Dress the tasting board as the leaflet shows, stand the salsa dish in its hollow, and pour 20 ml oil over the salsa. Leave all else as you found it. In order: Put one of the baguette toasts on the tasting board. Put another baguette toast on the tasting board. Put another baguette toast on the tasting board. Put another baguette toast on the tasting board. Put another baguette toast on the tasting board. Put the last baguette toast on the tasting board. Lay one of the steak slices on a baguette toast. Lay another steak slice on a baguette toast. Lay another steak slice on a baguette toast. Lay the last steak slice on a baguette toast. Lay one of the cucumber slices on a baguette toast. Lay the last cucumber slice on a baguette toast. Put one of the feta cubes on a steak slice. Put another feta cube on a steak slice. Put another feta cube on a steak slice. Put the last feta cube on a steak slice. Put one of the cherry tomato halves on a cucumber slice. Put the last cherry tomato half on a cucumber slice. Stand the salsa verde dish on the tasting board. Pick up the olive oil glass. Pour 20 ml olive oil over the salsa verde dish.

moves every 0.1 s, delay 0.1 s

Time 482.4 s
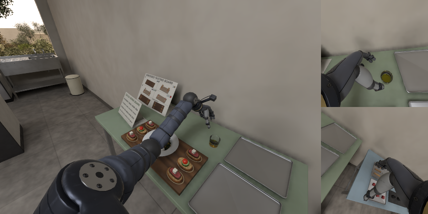C530 R630576252500600500577500563096t515488623i521606624m504606625r487607622l472604602e617551159 L575612403542587475450500414082t515502624i524404625m507404625r490460566l479460559e490605344

done
